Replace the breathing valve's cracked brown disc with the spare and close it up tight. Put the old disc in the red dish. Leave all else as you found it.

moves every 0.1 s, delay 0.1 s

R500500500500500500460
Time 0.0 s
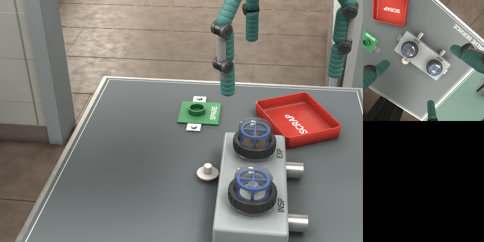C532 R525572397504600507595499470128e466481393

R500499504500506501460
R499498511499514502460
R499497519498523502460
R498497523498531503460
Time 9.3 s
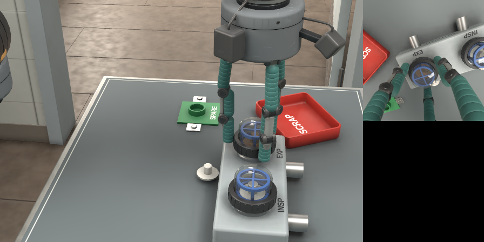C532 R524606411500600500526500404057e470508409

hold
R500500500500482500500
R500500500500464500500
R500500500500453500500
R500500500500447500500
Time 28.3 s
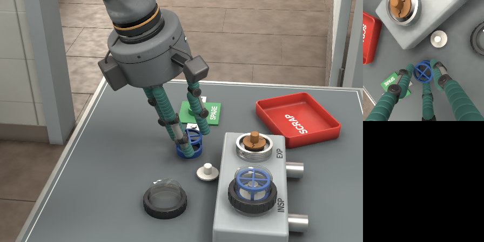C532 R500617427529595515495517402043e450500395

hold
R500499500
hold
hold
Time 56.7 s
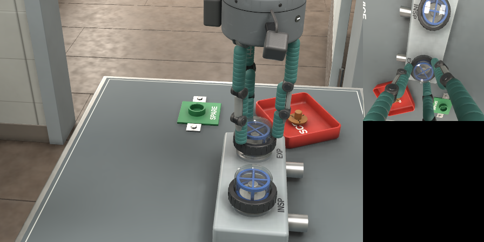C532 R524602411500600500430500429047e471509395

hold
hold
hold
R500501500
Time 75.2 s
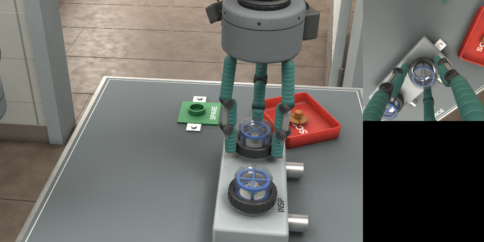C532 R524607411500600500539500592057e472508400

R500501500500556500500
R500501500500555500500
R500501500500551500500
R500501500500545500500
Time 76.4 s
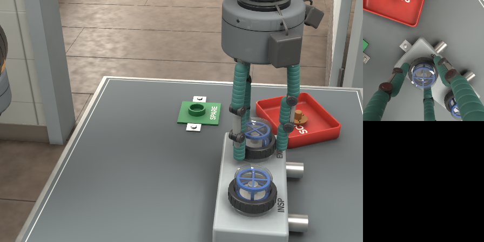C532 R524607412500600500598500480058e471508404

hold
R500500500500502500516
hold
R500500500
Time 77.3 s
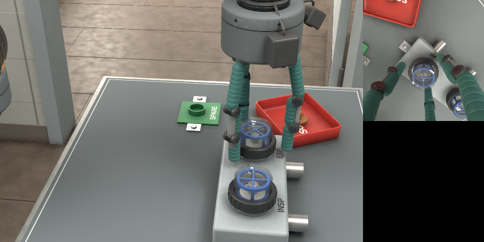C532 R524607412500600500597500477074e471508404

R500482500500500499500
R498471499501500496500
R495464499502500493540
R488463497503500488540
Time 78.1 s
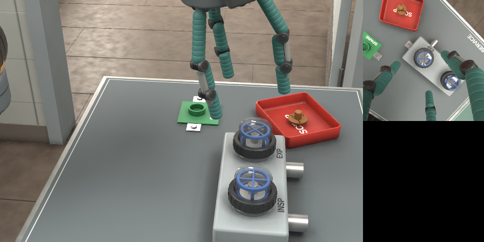C532 R516584410526596506594476476101e438496398

R491496498501500495500
R496501499501500498500
hold
hold
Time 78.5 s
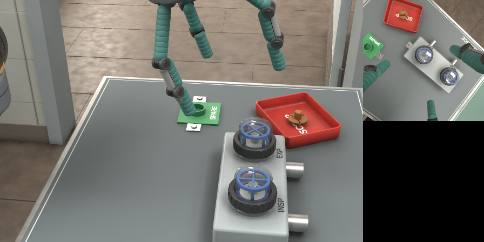C532 R513582409534594508592469476128e432496397

hold
hold
hold
hold
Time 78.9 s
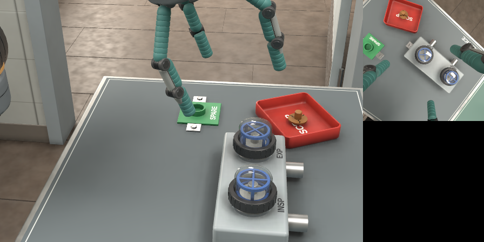C532 R513582409533594508592469476128e432496397

hold
hold
hold
hold
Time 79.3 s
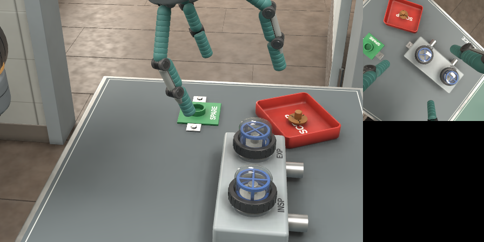C532 R513582409533594508592469476128e432496397

hold
hold
hold
hold
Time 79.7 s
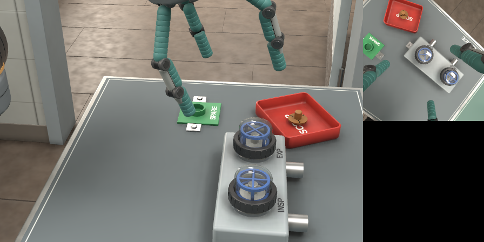C532 R513582409533594508592469476128e432496397

done
